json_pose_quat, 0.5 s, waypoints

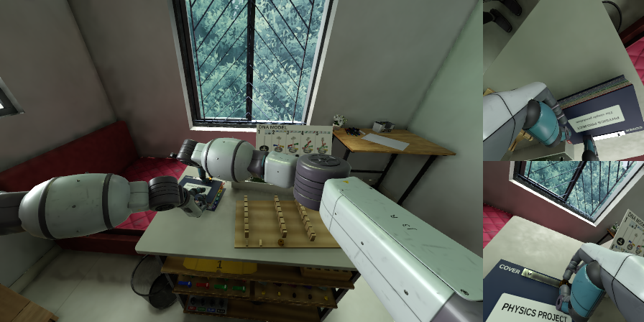R 886 159 55, 0 1 -100, 89 -45 0, 2, tips 24 43 133, 26 76 135, 9 54 83. L 763 167 77, 94 -25 -25, 30 19 94, 0, tips 22 -43 153, 24 -73 155, 9 -54 93. Base. Head 0 32. Camera 241 0 572, 85 0 -53, 0 -100 0
{"right": {"position": [0.886, 0.159, 0.055], "rotation": [0.003, -0.851, -0.525, -0.004], "gripper": 0.002, "thumb": [0.024, 0.043, 0.133], "index": [0.026, 0.076, 0.135], "middle": [0.009, 0.054, 0.083]}, "left": {"position": [0.763, 0.167, 0.077], "rotation": [0.529, 0.558, 0.560, 0.307], "gripper": 0.000, "thumb": [0.022, -0.043, 0.153], "index": [0.024, -0.073, 0.155], "middle": [0.009, -0.054, 0.093]}, "base": [0.000, 0.000, 0.000], "head": [-0.001, 0.559]}

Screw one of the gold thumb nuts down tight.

{"right": {"position": [0.884, 0.159, 0.054], "rotation": [-0.001, -0.923, -0.384, 0.002], "gripper": 0.004, "thumb": [0.025, 0.041, 0.133], "index": [0.026, 0.077, 0.135]}, "left": {"position": [0.764, 0.168, 0.069], "rotation": [0.529, 0.558, 0.560, 0.308], "gripper": 0.008, "index": [0.022, -0.088, 0.158], "middle": [0.008, -0.054, 0.093]}, "head": [-0.002, 0.562]}
